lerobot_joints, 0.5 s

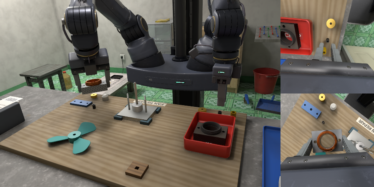R joints -8 53 17 69 -37 91 -5, 509 -124 134, -28 -23 -93, -64 77 0, 80. L joints -38 34 -56 118 14 38 68, 390 257 75, 1 -1 -100, -100 -1 -1, 21. Torso joints 540. Base. Camera 1042 336 386, -80 -44 -40, -44 89 -9
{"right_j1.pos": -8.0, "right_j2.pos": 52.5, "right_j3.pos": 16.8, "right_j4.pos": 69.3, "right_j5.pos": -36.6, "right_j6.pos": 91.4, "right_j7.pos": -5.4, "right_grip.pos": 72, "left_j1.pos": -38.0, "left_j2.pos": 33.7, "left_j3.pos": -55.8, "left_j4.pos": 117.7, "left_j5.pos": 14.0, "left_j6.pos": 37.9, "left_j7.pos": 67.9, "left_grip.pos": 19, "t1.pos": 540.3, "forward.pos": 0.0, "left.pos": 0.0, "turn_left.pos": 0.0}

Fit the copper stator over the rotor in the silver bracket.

{"right_j1.pos": -15.3, "right_j2.pos": 53.1, "right_j3.pos": 15.2, "right_j4.pos": 64.3, "right_j5.pos": -15.8, "right_j6.pos": 97.6, "right_j7.pos": 33.1, "right_grip.pos": 61, "left_j1.pos": -37.4, "left_j2.pos": 34.9, "left_j3.pos": -55.3, "left_j4.pos": 118.3, "left_j5.pos": 14.5, "left_j6.pos": 36.5, "left_j7.pos": 67.9, "left_grip.pos": 19, "t1.pos": 540.5, "forward.pos": -0.1, "left.pos": -0.1, "turn_left.pos": 0.0}
